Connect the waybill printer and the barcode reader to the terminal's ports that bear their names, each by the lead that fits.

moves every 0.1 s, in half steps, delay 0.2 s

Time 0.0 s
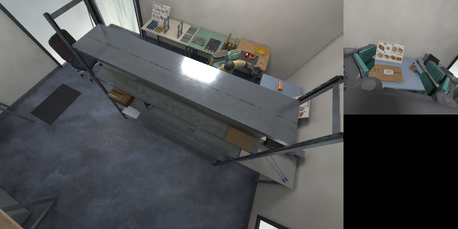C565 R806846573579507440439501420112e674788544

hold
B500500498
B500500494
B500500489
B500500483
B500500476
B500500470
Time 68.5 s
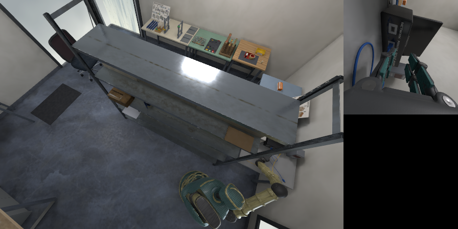C565 R822921315582503557505400497034e739822220

R547472471521530505500e504506502
R548472467524534505500e507506499
R550474460525536507500e508506500
R546476455525538507500e506506500
R542478451527540508500e506508500
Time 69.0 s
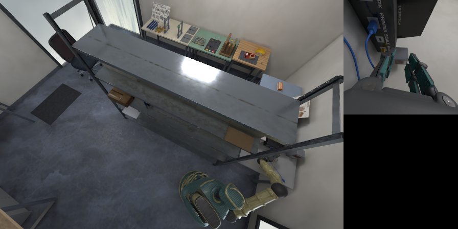C565 R834914307594498533506403476034e740824220

R539482448528542510500e507508499
R535488443529544511500e508508500
R531496436531546510500e508510503
R531504425536550507500e510514507
R532514411544554503500e508518512
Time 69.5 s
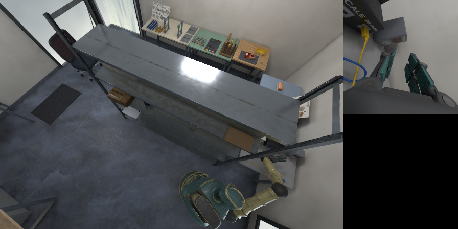C565 R845909293600503495501413450034e742826220

R530520402547556498500e506520516
R524520402546556491500e505522520
R514520409546556488500e505522520
R505520417543554485500e505520517
R499516425539554483500e505520517
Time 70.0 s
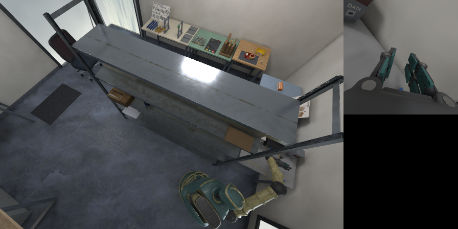C565 R853914268587514452469440426034e744830223

R491516435536552483500e505520517
R487518447533548483500e505520514
R485516454529544481500e504518513
R483514461525542483500e504516513
R483512470523538484500e504514510
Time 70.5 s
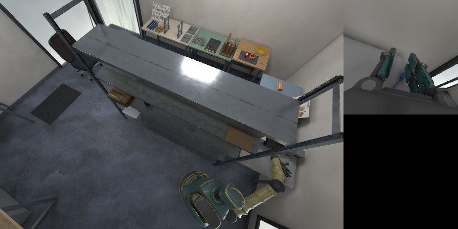C565 R852919251560525424429473435034e745835227

R484512477520534487500e502514509
R485510484516528488500e502512509
R488506490512524489500e502510509
R489504491509520492500e503508506
R492504494507514493500e501506504
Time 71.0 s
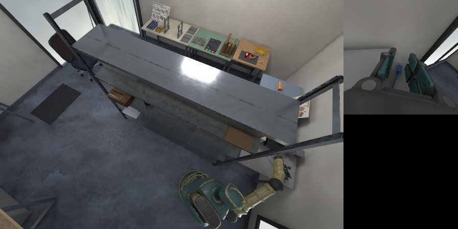C565 R848922244538534414410494458034e746838229

R494504497504508496500
R496502498501504499500
hold
R500498500
hold
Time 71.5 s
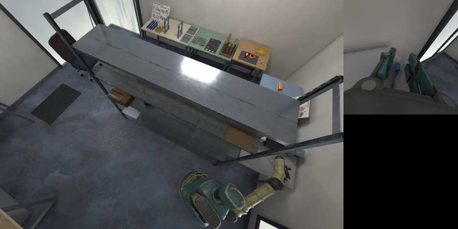C565 R846923243531536412406500467034e747840230

hold
hold
R499508493500500500491
R499518487503500500500
R501528480
R501532480
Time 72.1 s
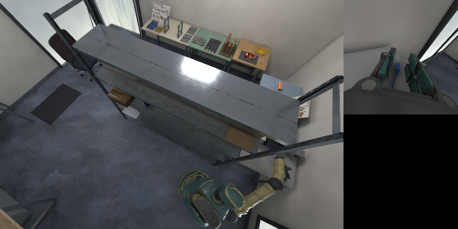C565 R846924242531536412406500467032e747840230

R501530486501502501500
R500524494
R499516499
R499510501
hold
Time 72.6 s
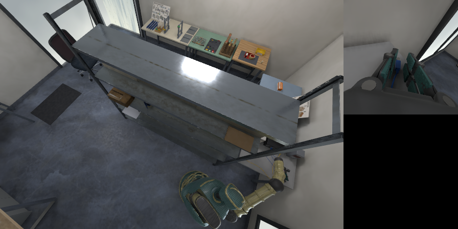C565 R846932238530538413405500467025e749842229

hold
R500500500500500500475
hold
hold
hold
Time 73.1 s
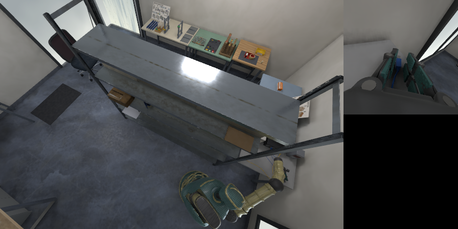C565 R846933238530538413405500467022e750843229

hold
hold
R496486504
R491470511
R482456522504496502500
R477454532510494505500
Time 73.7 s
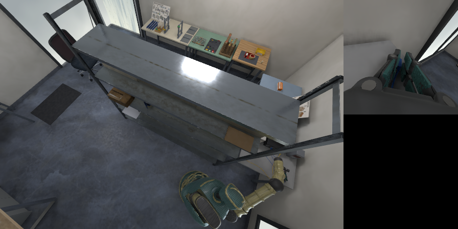C565 R846931239530538413405500467013e749842229

R473468538519490509500
R471486543526488514500
R468492545529484517500
R467492547532484517500
R466492545532484517500
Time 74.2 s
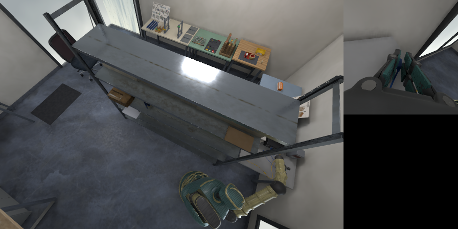C565 R839924248534553422409498459013e745832224

R468494545532484517500
R468496545530484515500
R467492547530484515500
R467492547532484517500e505478446
R468494545530484518500
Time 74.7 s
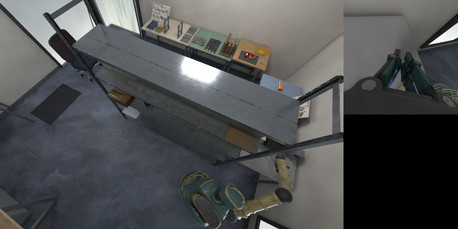C565 R830922261534577446417498445013e744821210

R467496547530484518500
R467494547530484515500
R467494544531484513500
R468496545532484511500
R468498545532484508500
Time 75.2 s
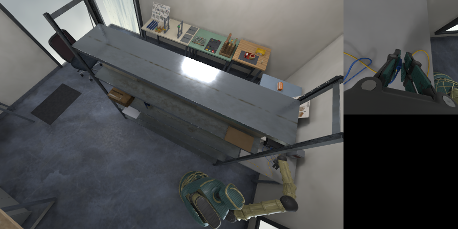C565 R821920274528593475426504433013e747817196

R470498544531482507500
R470498544532482506500
R471500543532484503500
R471502540533484500500
R470502541533484497500
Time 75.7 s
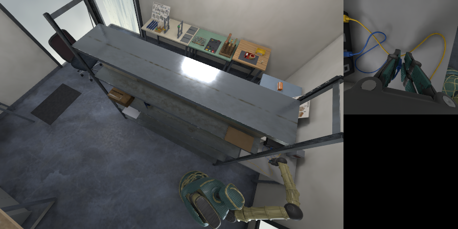C565 R812919286523597507437520425013e751818183

R470502541531484496500
R471504540533484494500
R471504540534484493500
R473506538534484490500
R474506540533484489500
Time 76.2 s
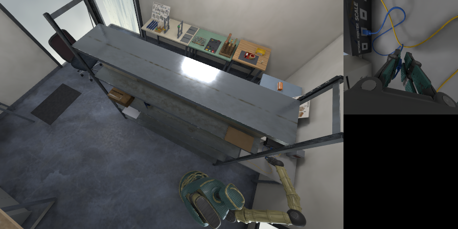C565 R805919297523590538449544426013e755820172

R474506540533486489500
R473506538535486487500
R472508537535486487500
R472508534529486490500e418434600
R475506531524488491500e416444607
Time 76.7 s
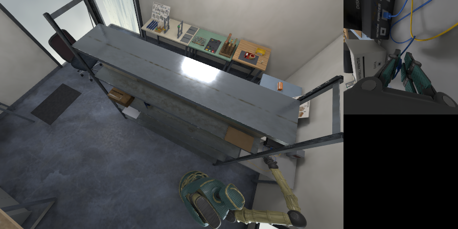C565 R798921308525570567465571439013e753818171

R479504530526490490500e432466598
R480504532530490489500e454488586
R476504536532488487500e479506568
R473504536533486489500e501520554
R472504537533486489500e520532539
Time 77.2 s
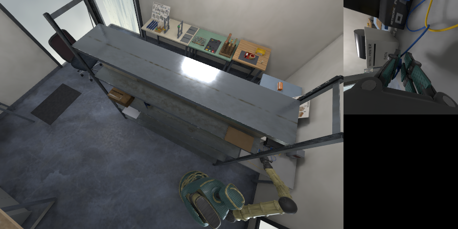C565 R791922317522548585478587456013e735807195

R473504538535486487500e534542528
R473506538535486487500e543548526
R473508538533486489500e547554525
R479512536527488491500e543554523
R492520529517492495500e532546523
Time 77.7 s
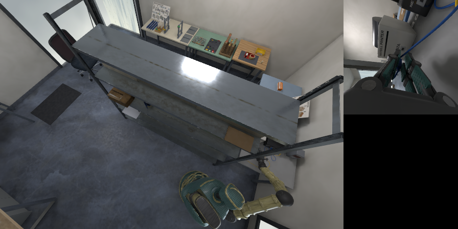C565 R784923327514518597493598483013e740815206

R501524518
R501514510
hold
hold
hold
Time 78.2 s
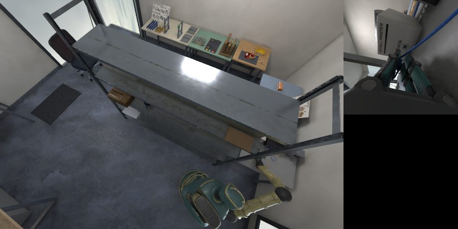C565 R782927332510507599497600493013e747825212

R504504507
R508508514499500499500
R516516526
R521522535497500500500
R521520538497500500500e503524530
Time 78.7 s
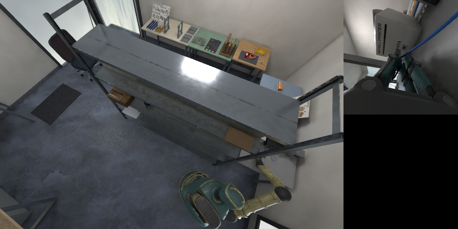C565 R784928334510508599498600493013e747826213

R520510533e499518528
R514502528
R513500523
R509500519
R508500514
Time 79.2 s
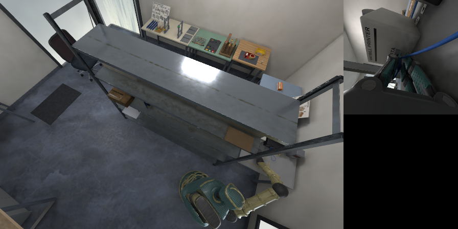C565 R789932343510509599498600491013e748832219

R505500509
hold
R504500504
hold
hold
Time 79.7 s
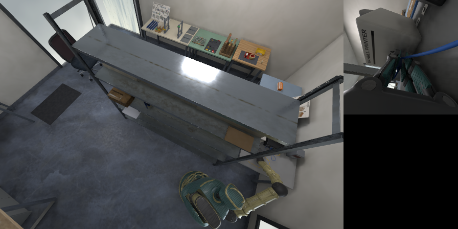C565 R790932346509509599498600492013e749834221

hold
R500500503
R501500504
R504500507500502500500
R507500510
R509500516
R512500519500504500500
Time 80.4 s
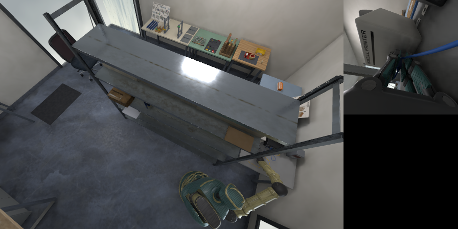C565 R790932346510509599498600492013e749835221

R512502519
R512502516e492504515
hold
hold
hold
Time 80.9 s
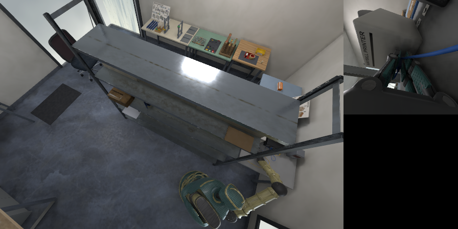C565 R791932348509508599498600492013e749836222

R504500507500502500500
R497500497500500500500
R496500496
R496500496500498500500
hold
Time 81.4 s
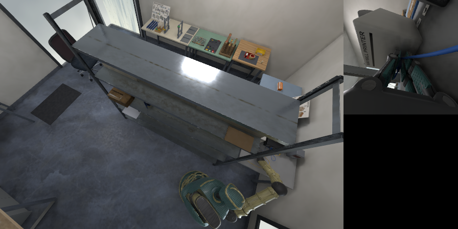C565 R791932348509508599498600492013e749835222

hold
R497500500
R499500499500500500512
R499500499
hold
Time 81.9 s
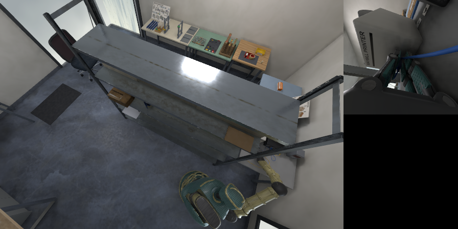C565 R791932348509508599498600492014e750836222

hold
hold
R499498493
R498498483
R500496467
R499492455500500500509e500478473
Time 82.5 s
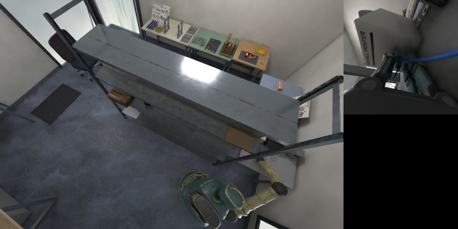C565 R791932346509508599498600492025e750835221

R495478447e493466466
R489468447
R489468458
R494476473
R498488489
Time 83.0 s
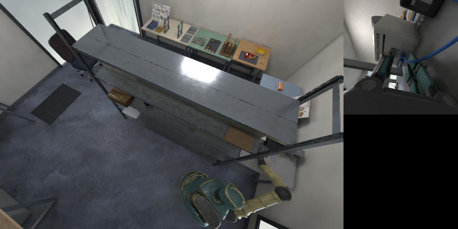C565 R790927334509508599498600492034e749828213

R499496496
hold
hold
hold
R499498501500498497500
R493496501500496494500
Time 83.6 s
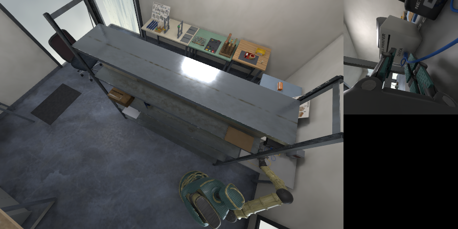C565 R789924331509508599498600492034e749825209

R487494504500492489500
R480488505502486485500
R476486503502482479500e505500493
R469482502504480475500e508502488
R463480501505476471500e508502488
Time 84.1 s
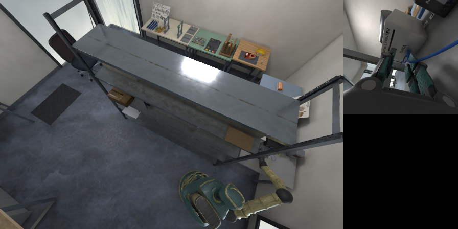C565 R786923332502506600508599493034e748825209

R456480500507472466500e506502489
R452480495510468461500e506502489
R449482492510466458500e508502488
R447484486512462457500e509502486
R444486481515460454500e509502486
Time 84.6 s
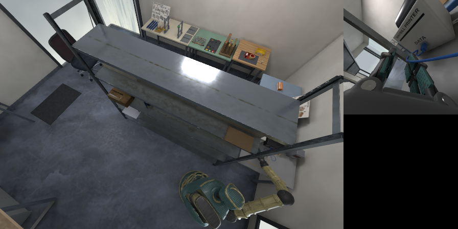C565 R775918331479503598539592506034e750825206

R445490472516458453500e508502485
R445492467518458454500e509502483
R448496461519456456500e509502483
R451500455519456456500e508502485
R458506452519456458500e506504486
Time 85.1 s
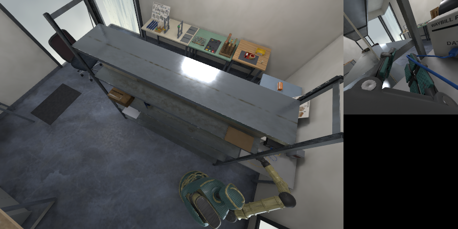C565 R760915325447506584566565537034e752825202

R464508446520456460500e506502486
R470510444519456461500e508502488
R474512445517458465500e508502488
R478514447517458468500e507504490
R489516450515462472500e506504492
